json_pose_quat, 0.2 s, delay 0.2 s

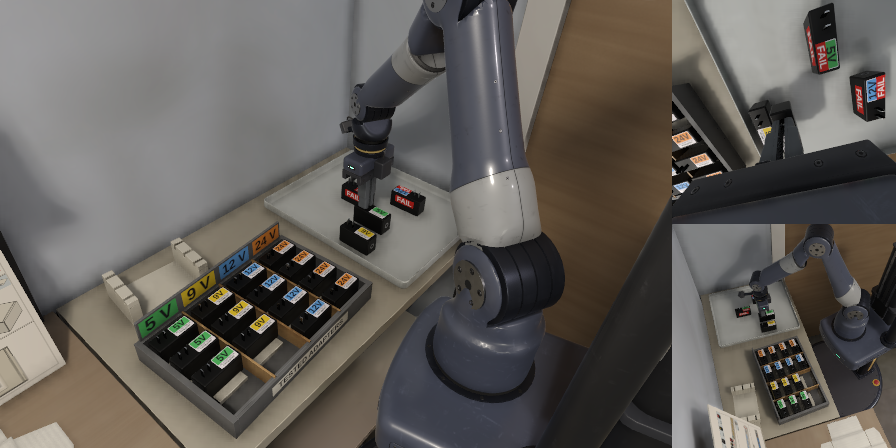R 377 -272 93, -1 0 -100, -23 -97 0, 6. Base. Camera 53 535 705, 35 -71 -62, -89 -46 3
{"arm": {"position": [0.377, -0.272, 0.093], "rotation": [0.002, -0.993, 0.115, 0.004], "gripper": 0.006}, "base": [0.000, 0.000, 0.000]}

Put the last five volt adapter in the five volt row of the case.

{"arm": {"position": [0.376, -0.214, 0.164], "rotation": [0.001, -1.000, -0.007, 0.003], "gripper": 0.000}}
